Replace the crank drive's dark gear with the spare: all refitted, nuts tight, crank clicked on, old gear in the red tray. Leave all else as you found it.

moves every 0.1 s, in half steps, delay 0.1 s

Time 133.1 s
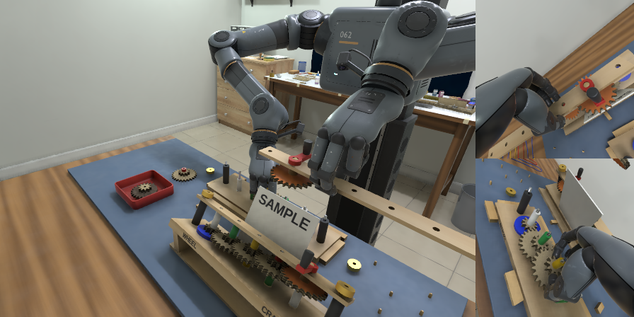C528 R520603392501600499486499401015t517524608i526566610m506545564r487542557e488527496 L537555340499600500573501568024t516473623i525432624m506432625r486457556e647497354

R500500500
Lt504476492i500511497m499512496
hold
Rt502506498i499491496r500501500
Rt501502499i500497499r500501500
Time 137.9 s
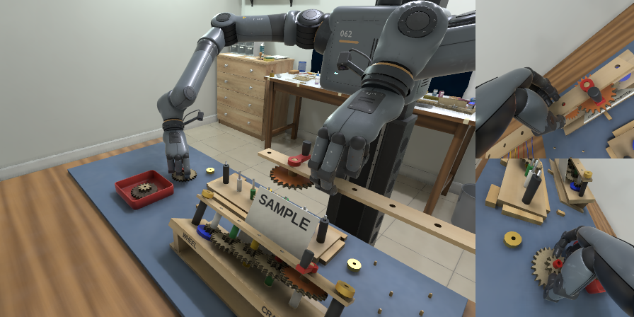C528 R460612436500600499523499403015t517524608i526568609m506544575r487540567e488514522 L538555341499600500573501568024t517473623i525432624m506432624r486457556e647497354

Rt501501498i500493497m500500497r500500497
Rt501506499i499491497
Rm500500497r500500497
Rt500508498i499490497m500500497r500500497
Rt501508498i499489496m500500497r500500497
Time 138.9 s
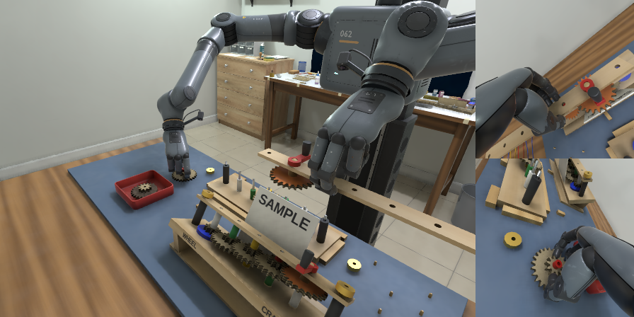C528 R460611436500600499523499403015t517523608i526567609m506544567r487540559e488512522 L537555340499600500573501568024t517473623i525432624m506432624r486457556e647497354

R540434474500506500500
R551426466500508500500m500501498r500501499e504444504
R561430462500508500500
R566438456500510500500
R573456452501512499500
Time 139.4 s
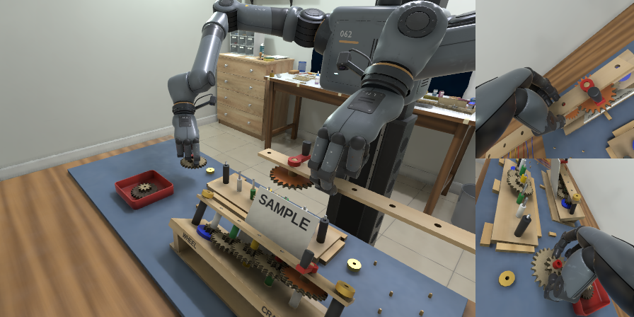C528 R473594427499600499517499401016t517524608i526567609m506545564r487542557e490499524 L538555340499600500573501568024t517473623i525432624m506432624r486457556e647497354

R579476449501514499500
R585490446499514499500
R588496443497514500500
R586498442499514499500
R585496443499514499500
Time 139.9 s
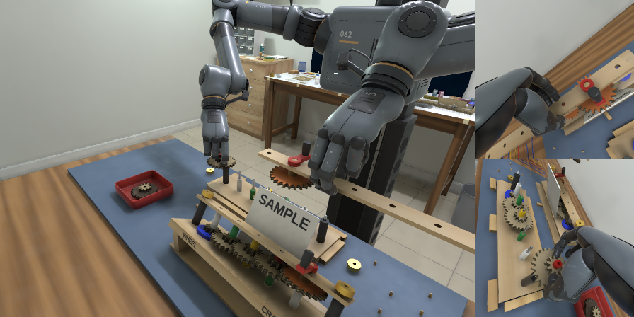C528 R495589413499600500504500400016t517524608i526567609m506545564r487542557e488503517 L537555340499600500573501568024t517473623i525432624m506432624r486457556e647497354

R575500450499512501500
R559504460499510501500
R541506473499508499500
R520504486
R507502496t502505498i500491496r500501500e497500492
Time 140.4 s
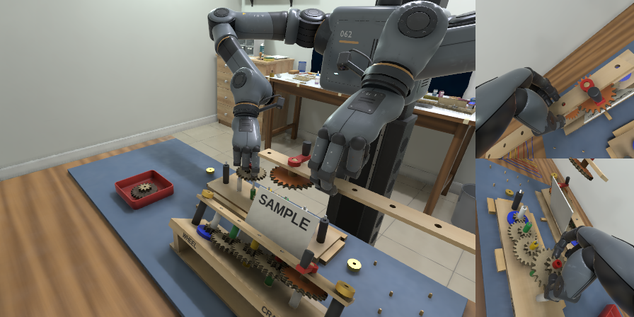C528 R511589402500600499494499400016t517524608i526567609m506545564r487542557e486511508 L537555340499600500573501568024t517473623i525432624m506432624r486457556e647497354

Rt502502499i500494498
hold
hold
R500506500t500503498i499493497
R500512500500502497500
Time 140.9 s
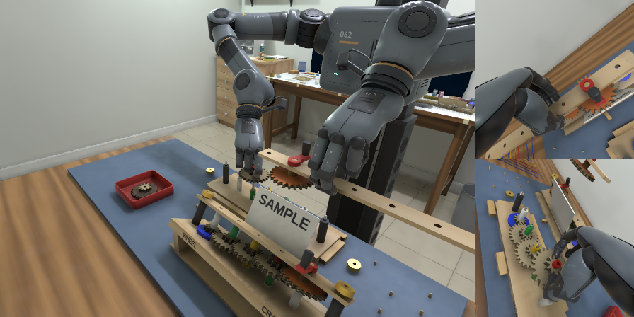C528 R511590402500600499494499400016t518523608i526567610m506545564r486543557e486511508 L537555340499600500573501568024t517473623i525432624m506432624r486457556e647497354

R501516501
R501516501
R500520500
R500522500i499492496
R500522500t501504498
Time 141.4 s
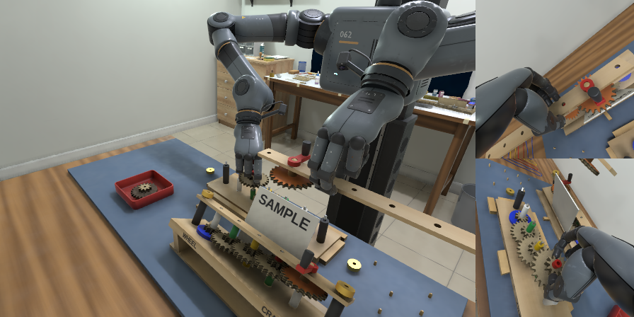C528 R511594402501600499493499400016t517524608i526567610m506545564r486543557e486515507 L537555340499600500573501568024t517473623i525432624m506432624r486457556e647497354

R501522501
R500520500
R500518500
R500512500i499491496
R500506500t501505498
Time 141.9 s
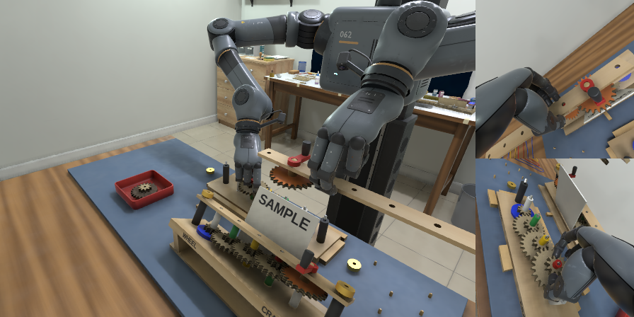C528 R511600402501600499493499400016t517524608i526567609m506545564r486543557e487518506 L537555340499600500573501568024t517473623i525432624m506432624r486457556e647497354

hold
hold
Rt501504498i499493497
Rt501501499i500498499
Rt500499500i500501500
R500498500t500498500 Li500511497m499511496
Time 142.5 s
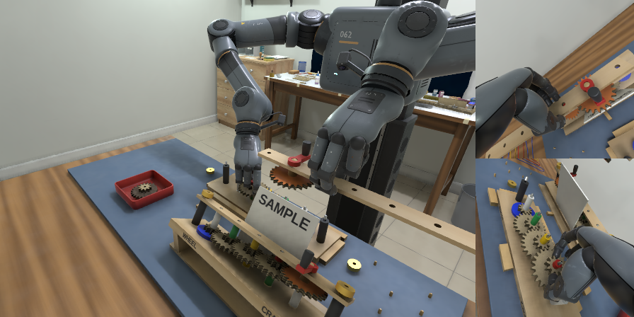C528 R511600402501600499493499400016t517524608i526567610m506545564r486543557e487519506 L537555340499600500573501568024t517473623i525432624m506432624r486457556e647497354

R501480501t500497500i500502500
R499458504500496500500t500497500i500503500
R487450518501476501500t500495500i501507500m500500502r500499501
R475456534501456501500t500494500i501508500m500499505r500499505e501404518 L500500503
R472472537500452500500t500496500m500498507e506404508 L494502514
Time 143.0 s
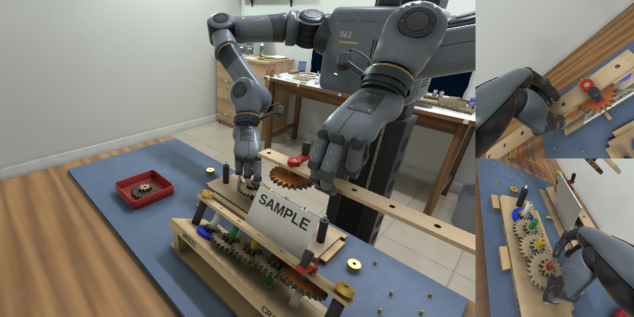C528 R509592404500600500506500400024t517518608i526573610m506545565r486542557e486506509 L537555340499600500573501568024t517473623i525432624m506432624r486457556e647497354

R470488533500456500500t500499500m500499507r500499505e508422497 L490508524
R473498530500460500500m500500506r500499505e507452493 L487510530
R475500528500462500500r500499504e503490508 L489512531
R476500533503456500500i500500499r500499503e497532525 L487512538i500511497m499511496
R470500541503444500500m500500501e496556533 L482516552i500511497m499511496
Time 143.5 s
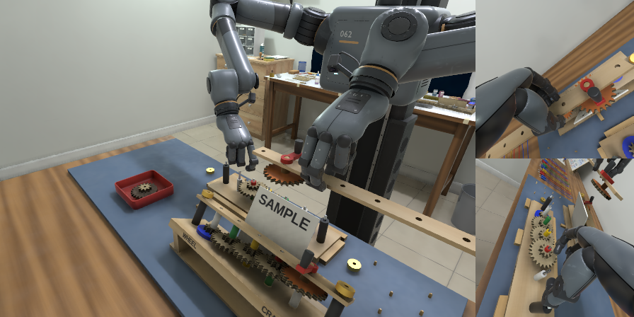C528 R502590413500600499544499410028t517516608i527577610m506544574r487541565e488499512 L535558347499600500573501568024t517473623i525432624m506432624r486457556e643499353

R465500550501436499500e497562528 L476518561i500511497m499511496
R459506555501428499500r500500501e497556511 L472522571i500511497m499511496
R451512564500416500500e496538490 L469526579501500499500i500511497m499511496
R449522568500408500500 L468530586i500511497m499511496
R448534569501406499500 L466532588501502501500i500511497m499511496
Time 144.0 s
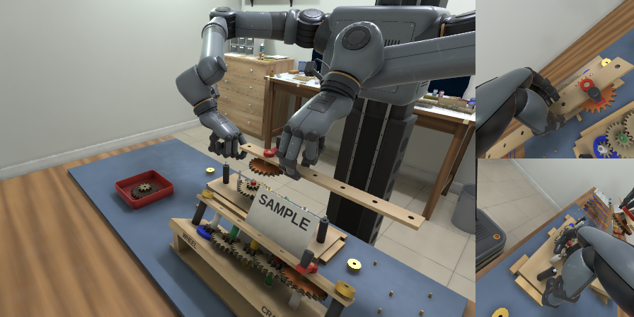C528 R491591428499600498591500458028t517516608i527577609m506544575r487540567e487511514 L528564366500600501573500568024t517473623i525432624m506432624r486457556e630503352

R451542564503414500500 L466536588i500511497m499511496
R458542554503428500500e499524462 L469544585i500511497m499511496
R472534540503448500500 L470548581i500511497m499511496
R483520523501472501500 L472552579i500511497m499511496e425536521
R494510511501488501500 L475548571i500511498m499511497e435532523
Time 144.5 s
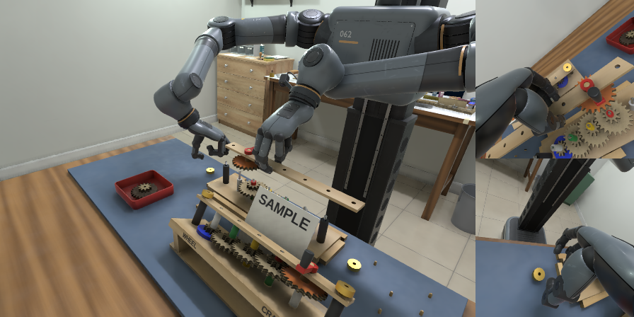C528 R481601441501600498598499521028t517516608i527577609m506544575r487540567e487517507 L519575389499600501574500568024t517473623i525432624m506432624r486457556e611513356

L480540554i500511498m499511497e452526520
L489530534i500511497m499511496
R500500500501500501500 L494518517i500512497m499512496
Li500512497m499512496
L500500500i500512497m499511496
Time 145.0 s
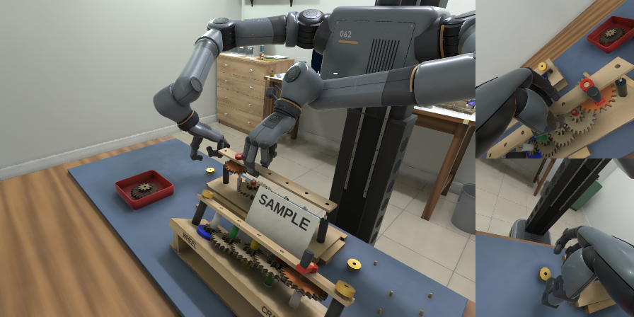C528 R481602442500600499597500524028t517516608i527577609m506544575r487540567e487517507 L515584400499600501574500568024t517472623i525432625m506432625r486457556e604518359

Li500512497m499511496
Li500512497m499512496
Li500512497m499512496
Ri500501502m500500501 Li500512497m499512496
Rt500496507i500507510m500501512 L501500501i500512497m499512496
Rt500486513i501518515m500514533 Li500512497m499512496
Rt500476513i502523512m500544546 Li500512497m499512496
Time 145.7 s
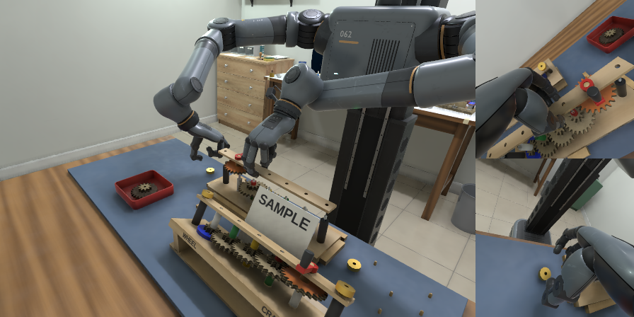C528 R481602442500600499597500524032t517514612i527582616m506543582r487540567e487517506 L515584400499600501574500567024t517472623i525432625m506432625r486457556e604518359

Rt500476507i501517505m500558536 Li500512497m499512496
Rm500548516 L500500500501500499500i500512497m499512496
Ri500504499m500526502 Li500512497m499512496
Ri500503499 Li500512497m499512496
L500498500i500512497m499512496
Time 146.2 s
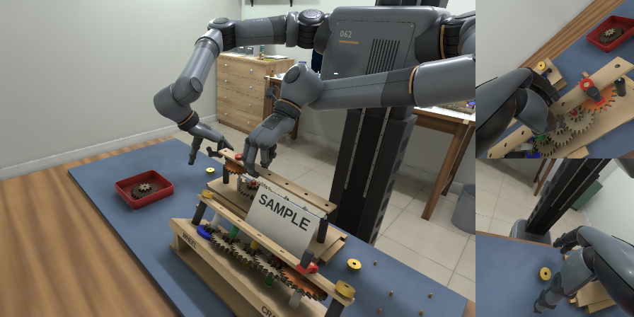C528 R481602442500600499597500524096t517488622i529604624m506605625r487540567e487517506 L515584400500600502574499567024t517472623i525432625m506432625r486457556e604518359

Li500512497m499512496
Li500512497m499512496
Li500512497m499512496
Lt503477492i500512497m499512495
Li500512497m499512495
Li500512497m499512495
Li500512497m499511496
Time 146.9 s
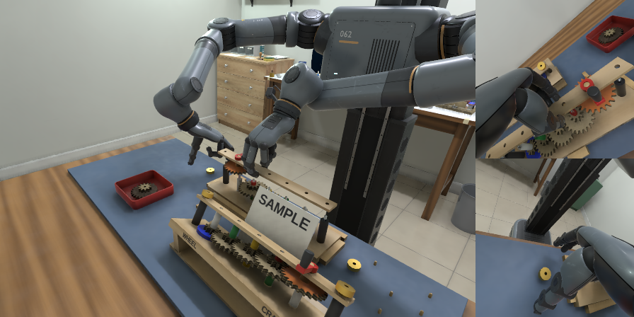C528 R481602442500600499597500524096t517488622i529606623m506607625r487540567e487517506 L515584400500600502574499567024t517472623i525432625m506432625r486457556e604518359

Li500512497m499511496
Li500512497m499511496
Li500512497m499511496
Li500512497m499511496
Li500512497m499511496
Li500512497m499511496
Li500512497m499511496
Li500512497m499511496
Li500512497m499511496
Li500512497m499511496
Li500512497m499511496
Li500512497m499511496
Li500512497m499511496
Li500512497m499511496
Li500512497m499511496
Li500512497m499511496
Li500512497m499511496
Li500512497m499511496
Li500512497m499511496
Li500512497m499511496
Li500512497m499511496
Li500512497m499511496
Li500512497m499511496
Li500512496m499511495
Li500512496m499511495
Li500512497m499512496
Li500512497m499511496
Li500512497m499511496
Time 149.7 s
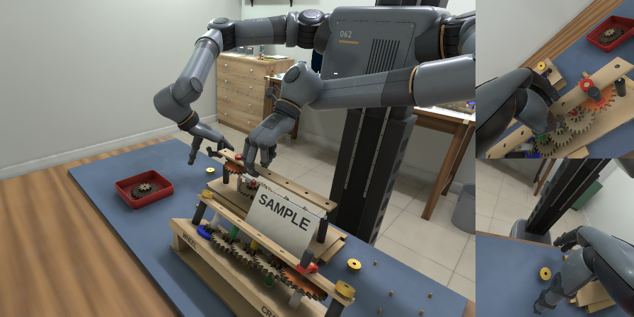C528 R481602442500600499597500524096t517488622i529606623m506607625r487540567e487517506 L515584400500600502574499567024t517472623i526431624m506431624r486457556e604518359

Li500512497m499512496
Li500512497m499512496
Li500512497m499512496
Li500512497m499512496
Li500512497m499512496
Li500512497m499512496
Li500512497m499512496
Li500512497m499512496
Li500512497m499512496
Li500512497m499512496
Li500512497m499512496
Rt500511501i499490501m500495499 L503502500499500501500i500512497m499512496
Rt500517501i499485501m500489499 L506508500497500503500i500512497m499512496
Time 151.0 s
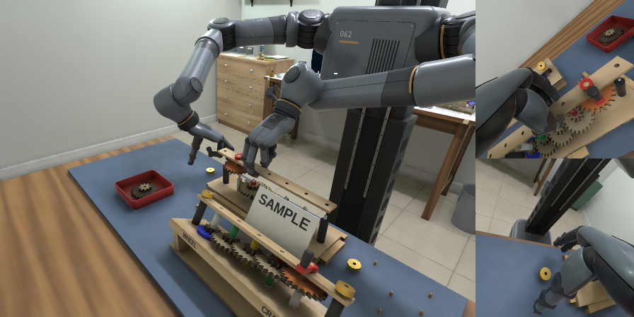C528 R481602442500600499597500524096t517488622i529605624m506607625r487540567e487517506 L515584400499600502574499567024t517472623i526431625m506431625r486457556e604518359

Rt500516501i499486501m500489500 L506512500497500503500i500512497m499512496
Rt500513500i499488500m500487500 L503514500i500512497m499512496
Rt500513500i499488500m500487500 L500516500i500512497m499512496
Rt500513500i499489500m500488500 L497518500i500512496m499512495
Rt500506500i499489500m500488500 L497514500i500512496m499512495
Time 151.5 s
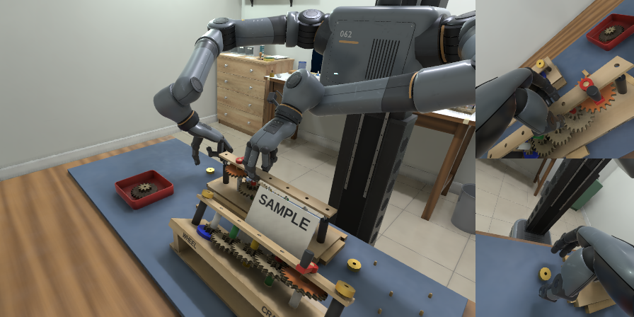C528 R481602442500600499597500524057t517512623i527583625m506587624r487540567e487517506 L516588400498600500574501567024t517472623i526431624m506431625r486457556e604520359

Rt500503500i500495500m500489500 Li500512497m499512495
Rt500502500i500496500m500495500 Li500512497m499512495
Rm500496500 Li500512497m499511496
Rt500499500i500499500m500499500 Li500512497m499511496
Rt500504500i500497500m500497500r500500499 Li500512497m499511496
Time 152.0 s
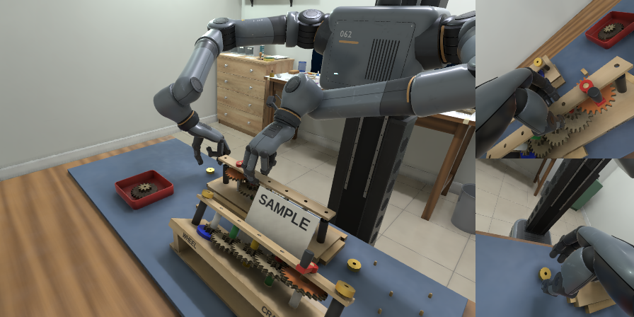C528 R481602442500600499597500524041t517517623i526574625m506576624r487540567e487517506 L515589400498600500574501567024t517472623i525431624m506432624r486457556e604521359

Rt500502500i500499500m500499500r500499500 Li500512497m499511496
Rt500504500i500498500m500498500r500500499 L501500501499502499500i500512497m499512496
Rt500501500i500501500m500500501r500500501 Li500512497m499512496
Rm500501500 L500500500500500497500i500512497m499512496
Rt500499500m500501500 L500498500500500497500i500512497m499512495
